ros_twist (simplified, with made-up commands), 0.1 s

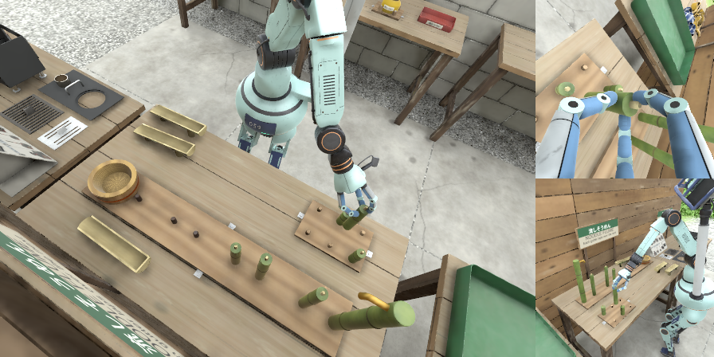R 397 442 232, 26 69 -67, 93 1 37, 26, tips 0 -20 146, 18 10 146, -20 11 146. Base. Camera 828 215 891, -53 -9 -84, -34 94 11

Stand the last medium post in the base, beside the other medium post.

twist: {linear: {x: 0.088, y: -0.224, z: 0.007}, angular: {x: 0.01, y: 0.00, z: -0.41}}
gripper: {position: 0.011}
thumb: {thumb_x: 0.000, thumb_y: 0.000, thumb_z: 0.000}
index: {index_x: 0.000, index_y: 0.000, index_z: 0.000}
middle: {middle_x: 0.000, middle_y: 0.000, middle_z: 0.000}
cmd_vel: {linear: {x: 0.000, y: 0.000}, angular: {z: 0.00}}
